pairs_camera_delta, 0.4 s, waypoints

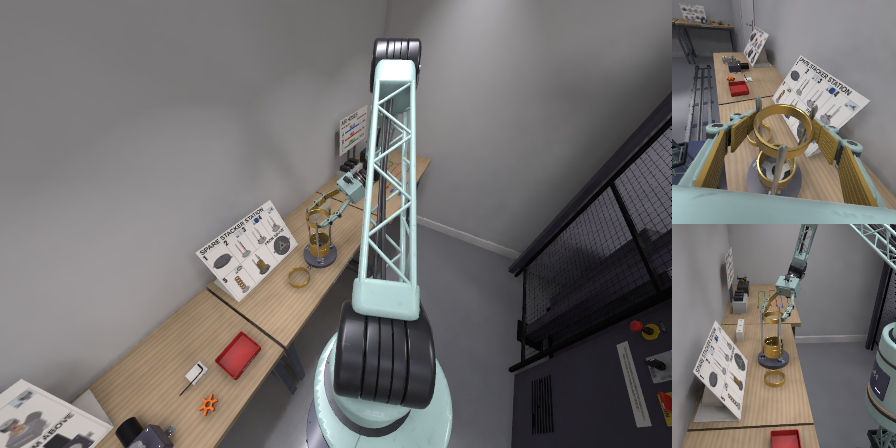R -81 -37 1045, -76 64 5, -47 -61 63, 108. Camera 987, 0 -72 -70

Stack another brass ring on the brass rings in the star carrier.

position x=+0 y=+65 z=+63 rotation rx=+0.2 ry=+0.3 rz=+0.1 grip=-11
